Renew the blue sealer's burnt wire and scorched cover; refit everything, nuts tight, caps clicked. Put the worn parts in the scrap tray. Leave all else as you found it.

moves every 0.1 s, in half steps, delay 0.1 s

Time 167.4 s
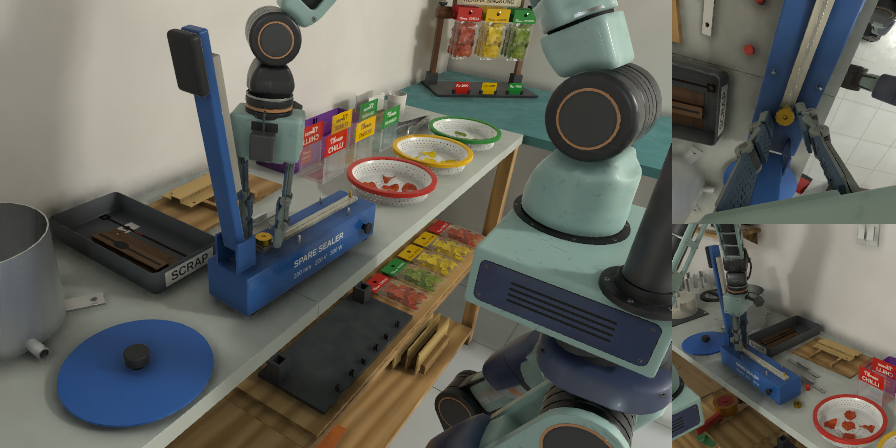C529 R479605430497600496600503504034e542473446

R501502502503392505500
R500502500503392505500
R500500500504396502500
R500500500504416502500
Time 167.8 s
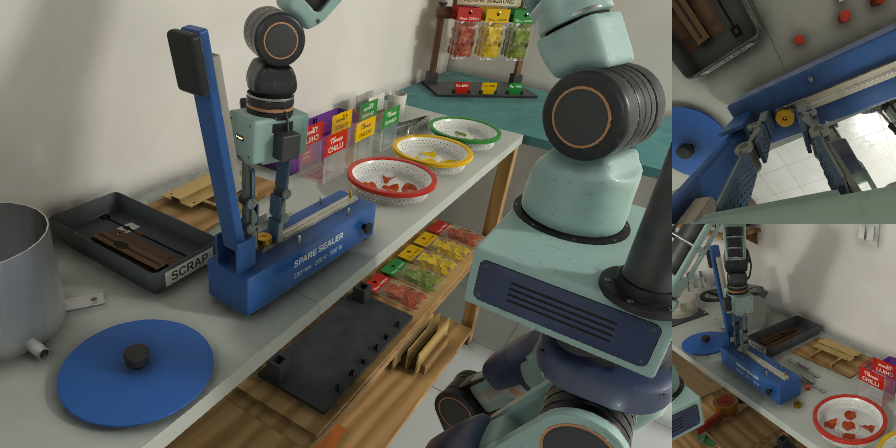C529 R479605430496600496572506569034e543477455

R500500500502440503500
R500500500501468502500
hold
hold
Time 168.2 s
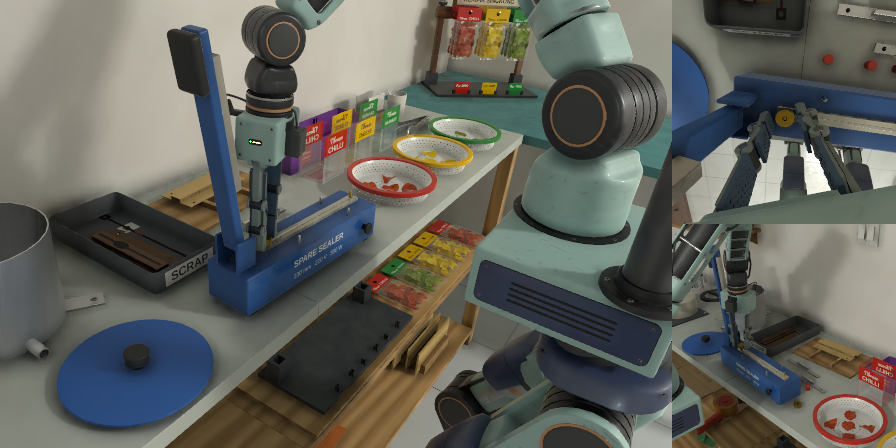C529 R479605430497600496522504597034e544480460

hold
R500500500497546499482
R500500500495592496500
R502500499497606495500
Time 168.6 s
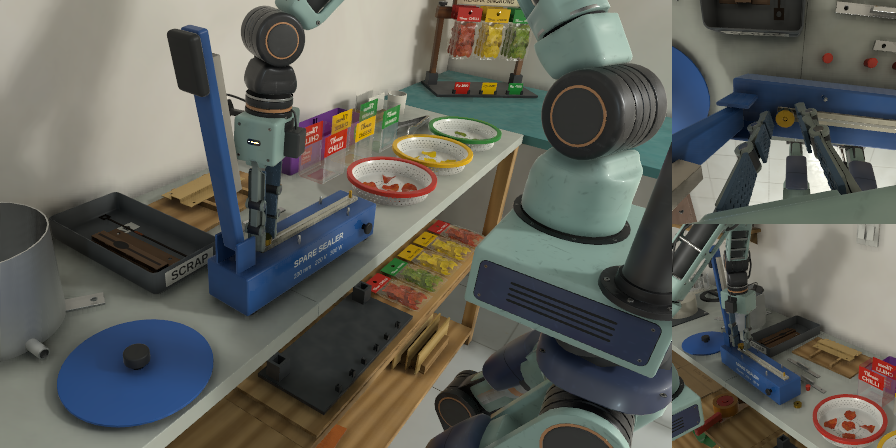C529 R479605430496600496535505593032e544479459

R498500497497606495500
R498498497495608496500
R498498497495608496500
R498498497497608495504
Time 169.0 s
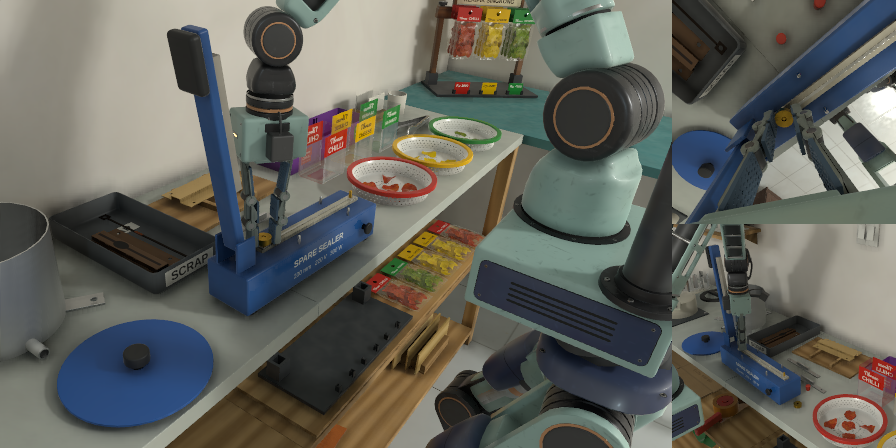C529 R479605430497600496592504539022e543474450

R498498497497608495500
R496498498496608498500
R496498498496608498500
R495498496495606496500
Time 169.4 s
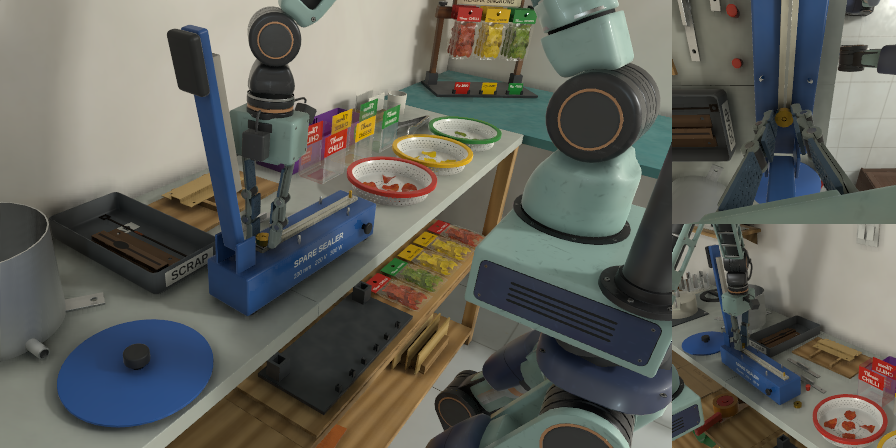C529 R479605430497600496591501459022e542471441

R495498496495608496500
R495500496495608496500
R493500497495608496500
R495498499495608496500
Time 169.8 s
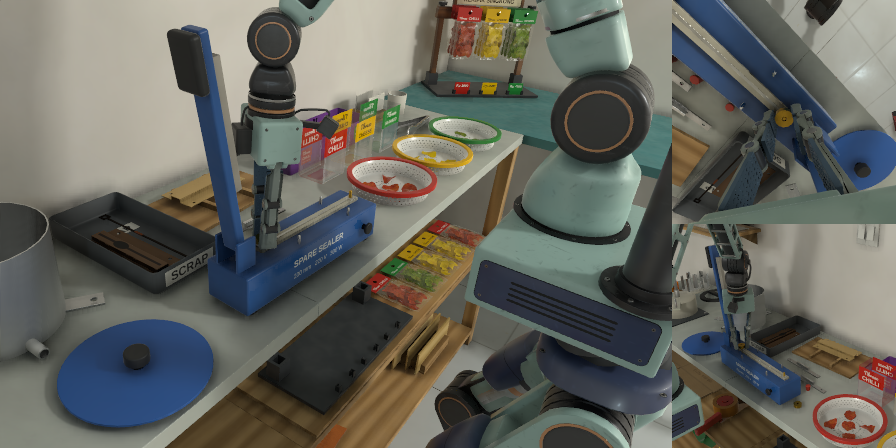C529 R480606430496600496532498405022e540470434

R495498499495604496500
R495498499495596499500
R495498499496584498500
R495498499496580498500
